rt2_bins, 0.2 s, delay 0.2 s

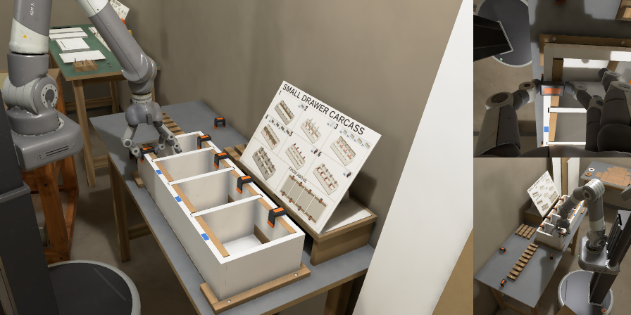R 317 -186 142, 2 -2 -100, 96 -29 2, 37, tips 0 -31 174, 30 94 177, 0 29 176, -30 96 176. Base. Camera -378 -1221 835, 64 58 -50, 69 -72 5

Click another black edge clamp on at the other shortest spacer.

0 128 128 133 128 128 128 219 128 128 128 128 128 128 128 128 128 128 128 128 128 128 128
